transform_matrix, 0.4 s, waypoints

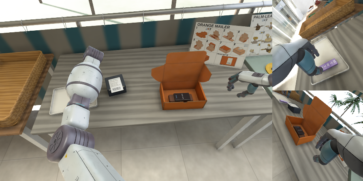R 638 -254 933, 12 7 -99, 83 53 14, 31, tips 22 32 153, 30 84 154, 6 83 154. L 805 589 884, 0 0 -100, 16 -99 0, 51, tips 21 -22 153, 30 -94 155, 6 -93 154. Base. Camera 167 278 1590, 63 -1 -78, -7 -100 -4
right matrix: -0.539 0.834 0.117 0.638 0.842 0.534 0.072 -0.254 -0.003 0.137 -0.991 0.933; gripper: 0.031; thumb: 0.022 0.032 0.153; index: 0.030 0.084 0.154; middle: 0.006 0.083 0.154
left matrix: 0.987 0.160 0.002 0.805 0.160 -0.987 0.002 0.589 0.002 -0.002 -1.000 0.884; gripper: 0.051; thumb: 0.021 -0.022 0.153; index: 0.030 -0.094 0.155; middle: 0.006 -0.093 0.154
base: 0.000 0.000 0.000

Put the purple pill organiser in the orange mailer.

left matrix: 0.987 0.160 0.006 0.806 0.160 -0.987 0.008 0.591 0.007 -0.007 -1.000 0.803; thumb: 0.021 -0.023 0.153; index: 0.030 -0.094 0.154; middle: 0.006 -0.094 0.154
base: 0.000 0.000 0.001
